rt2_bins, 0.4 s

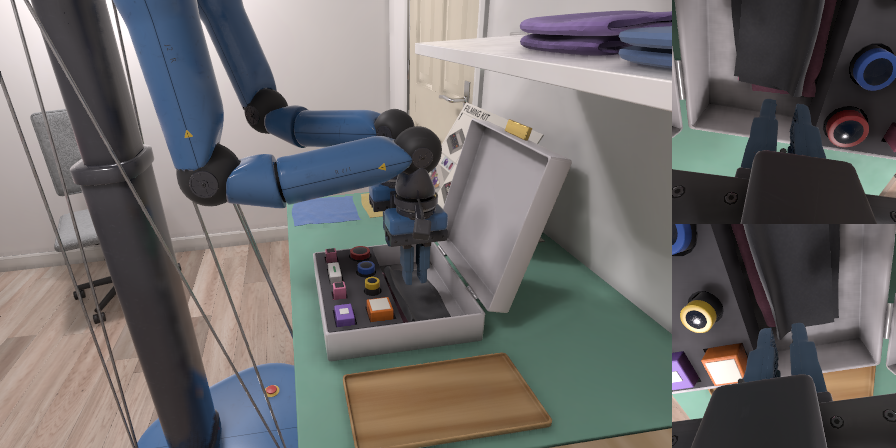R 418 -236 102, 0 0 -100, 100 0 0, 15. L 419 -93 103, 1 0 -100, -100 0 -1, 15. Base. Camera 228 -870 517, 8 90 -43, 99 -12 -6

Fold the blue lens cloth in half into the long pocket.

0 128 128 128 128 128 128 214 128 128 128 128 128 128 213 128 148 128
